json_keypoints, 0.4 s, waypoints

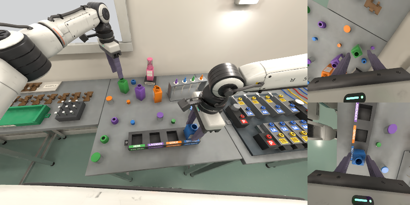R 346 -149 74, 0 0 -100, 99 13 0, 58. L 642 229 139, 0 0 -100, 73 69 0, 66. Base. Camera 147 3 484, 64 3 -77, 4 -100 0
{"right": {"points": [345.5, -149.1, 193.8, 307.1, -153.9, 73.8, 384.0, -143.7, 73.8]}, "left": {"points": [642.1, 228.9, 259.5, 673.2, 258.1, 139.3, 610.6, 199.0, 139.6]}, "base": [0.0, 0.0, 0.000]}

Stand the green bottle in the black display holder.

{"right": {"points": [345.4, -148.6, 216.1, 307.0, -154.4, 96.1, 383.8, -143.5, 96.1]}, "left": {"points": [641.4, 214.4, 220.0, 659.3, 253.5, 100.0, 623.4, 175.2, 100.0]}, "base": [-0.1, 0.0, 0.000]}
